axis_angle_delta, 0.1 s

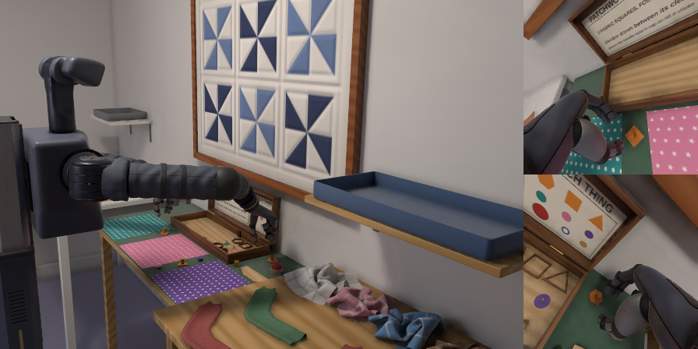R 661 -87 96, 0 -1 -100, 100 2 0, 34, tips 15 23 124, 24 71 126, 6 71 125, -10 40 66, -21 39 60. L 474 370 94, 0 0 -100, -89 -46 0, 33, tips 15 -23 124, 23 -71 125, 6 -71 125, -10 -40 66, -21 -39 59. Base. Camera -215 -1473 705, 52 82 -23, 85 -53 1

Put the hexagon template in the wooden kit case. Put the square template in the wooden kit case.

right position: 1.9 0.0 -1.8; rotation: 0.03 -0.98 -0.21 0.3; gripper: 3.3; thumb: 0.0 0.0 0.0; index: 0.0 0.0 -0.1; middle: 0.0 -0.1 0.0; ring: 0.0 0.0 0.0; little: 0.0 0.0 -0.1
left position: 0.1 0.0 -1.7; rotation: -0.55 0.15 0.82 0.3; gripper: 3.4; thumb: 0.0 0.0 0.0; index: 0.0 0.0 0.0; middle: 0.0 0.1 0.0; ring: 0.0 0.0 0.0; little: -0.1 0.0 0.1
base: 0.0 0.0 0.0
